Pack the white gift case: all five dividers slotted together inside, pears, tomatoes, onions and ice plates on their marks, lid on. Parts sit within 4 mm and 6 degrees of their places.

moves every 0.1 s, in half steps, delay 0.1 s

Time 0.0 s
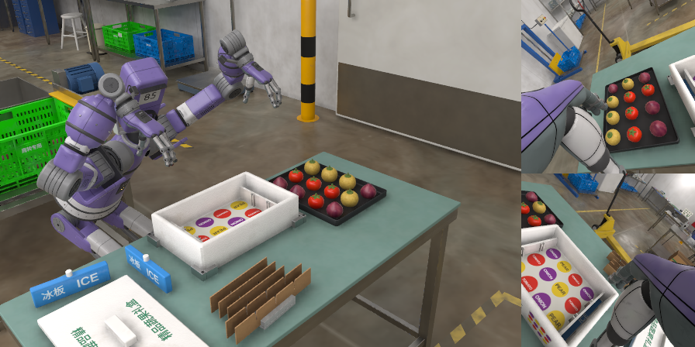C527 R421654584500600500589500455096t515488623i521606624m504606625r487607622e358660565 L494651681500600500411500545096t515512623i521394624m504394625r487393622e463655746

hold
R498496501 L498494501
R498482501e497484503 L498482501e508498487
R496466501e497468503 L496466501e513492478
R497456503499500498500e497458503 L496456501499500498500e509478478
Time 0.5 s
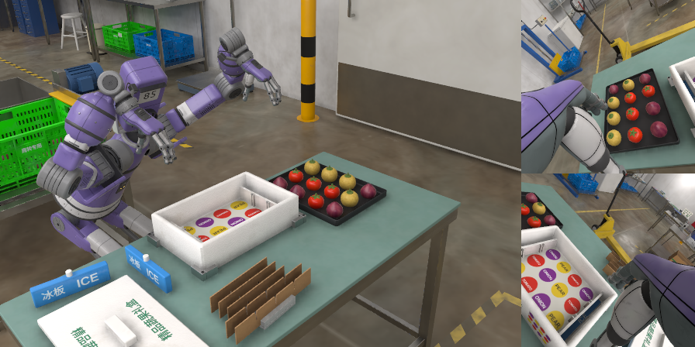C527 R421651584500600500589500455096t515488623i521606624m504606625r487607622e358659565 L494648682500600500411500545096t515512623i521394624m504394625r487393622e464654744

R499448503e500454506 L498448501e501466480
R500450500e503456508 L500450500e496460484
R501458497e501460504 L500458500e495462493
R502460499e499460503 L500460500e495460498
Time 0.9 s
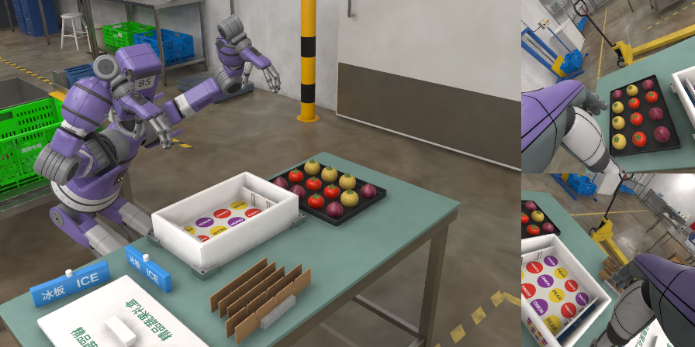C527 R420640585501600500589499455096t515488623i521606624m504606625r487607622e358649567 L493637682501600499411501545096t515512623i521394624m504394625r487393622e464648740

R500456500e498456505 L502458499e493458498
R500458500e498460505 L502458499e494460496
R502462499e499462504 L502462499e494462496
R502464499e499464503 L502464499e495464498
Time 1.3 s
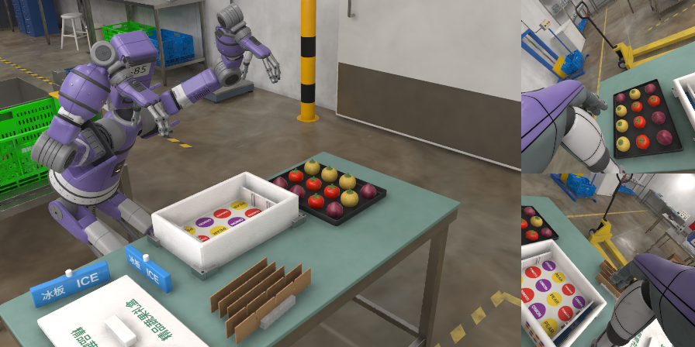C527 R420631585501600500589499455096t515488623i521606624m504606625r487607622e358640568 L494628682500600499411501545096t515512623i521394624m504394625r487393622e463639739

R502462499e499462503 L502464499e495462498
R502464499e499462503 L502464499e495462498
R502472499e496468501 L501472497501500502500e497468499
R502484499501500502500e496478499 L501484497e500480500
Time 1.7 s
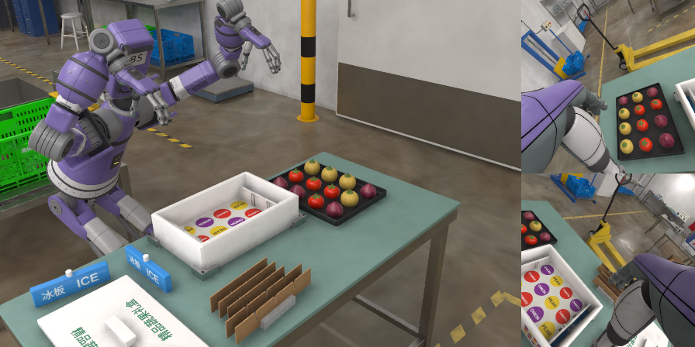C527 R421623585501600500589499455096t515488623i521606624m504606625r487607622e358632568 L494620682500600499411501545096t515512623i521394624m504394625r487393622e462631739

R501496497e497494499 L502496499
hold
hold
hold
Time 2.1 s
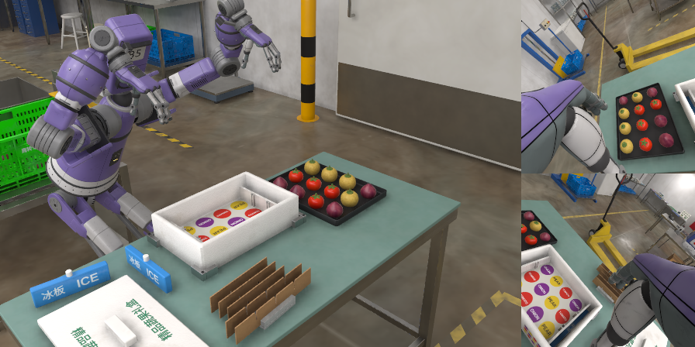C527 R421622584500600500589500455096t515488623i521606624m504606625r487607622e357630568 L494620681500600500411500545096t515512623i521394624m504394625r487393622e462629739

hold
B501499500
B503495500
B507489500
B511482500
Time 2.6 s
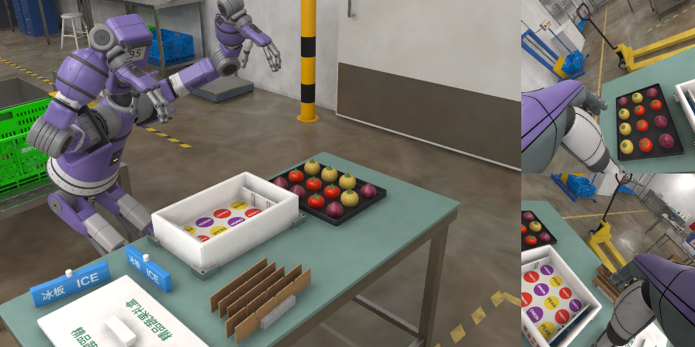C527 R421622584500600500589500455096t515488623i521606624m504606625r487607622e357630568 L494619681500600499411500545096t515512623i521394624m504394625r487393622e462628738

B515477500
B517473500
B519470500
B521468501
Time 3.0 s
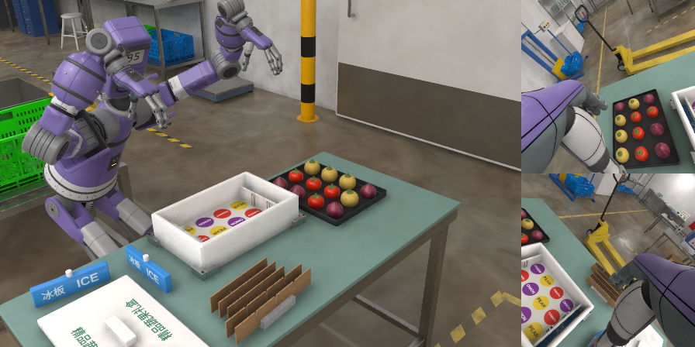C527 R422622573500600500589500455096t515488623i521606624m504606625r487607622e358630557 L495619670500600499411500545096t515512623i521394624m504394625r487393622e463628727

R500500500 B523465501
B523463500
B522465500
B522466500
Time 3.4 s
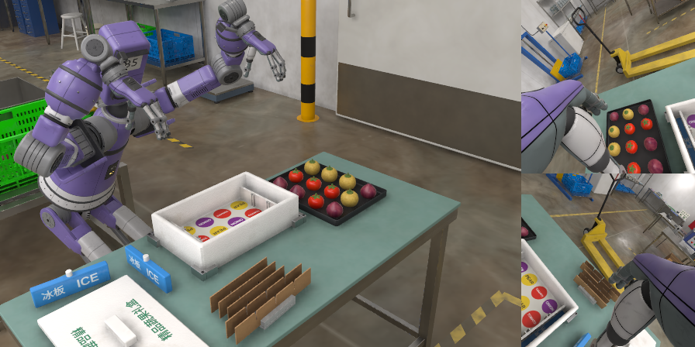C527 R424622555500600500589500455096t515488623i521606624m504606625r487607622e360630539 L497620652500600500411500545096t515512623i521394624m504394625r487393622e465628710

B521468500
B518471500
B516475500
B513480500
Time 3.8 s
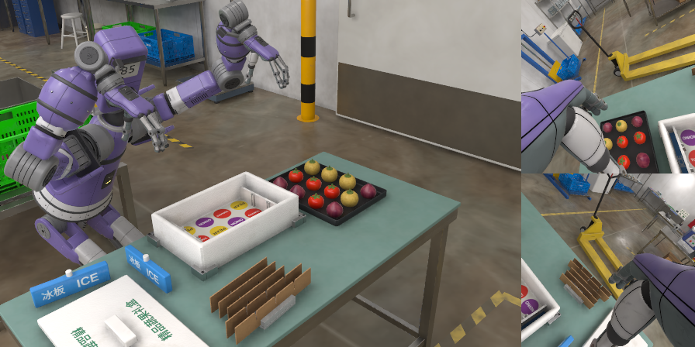C527 R426622538500600500589500455096t515488623i521606624m504606625r487607622e362630523 L499620635500600500411500545096t515512623i521394624m504394625r487393622e467628693

L501500502 B509485500
B506491500
hold
hold
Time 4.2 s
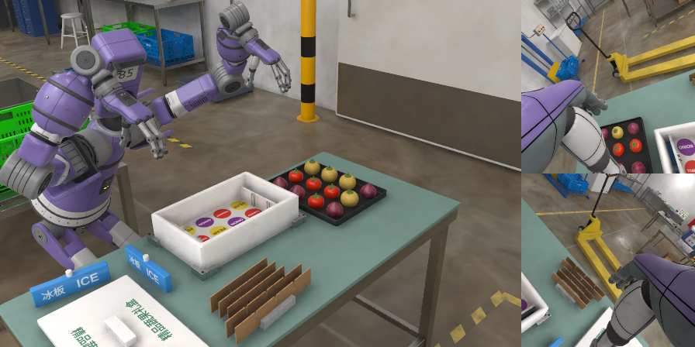C527 R427622530500600500589500455096t515488623i521606624m504606625r487607622e363630514 L500619627500600500411500545096t515512623i521394624m504394625r487393622e467628685

hold
hold
hold
hold
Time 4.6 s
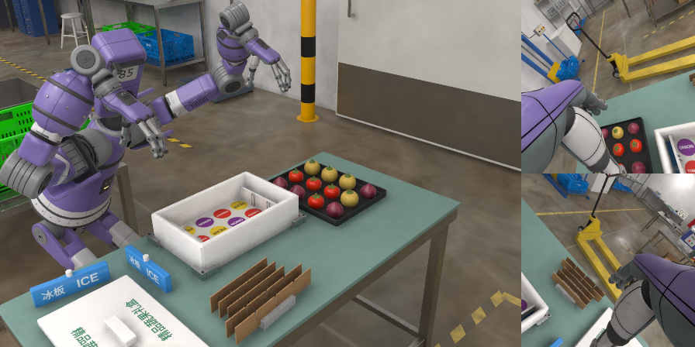C527 R427622531500600500589500455096t515488623i521606624m504606625r487607622e363630515 L500619628500600500411500545096t515512623i521394624m504394625r487393622e468628685

hold
hold
hold
R501502502503500501500
R502504506507502502500
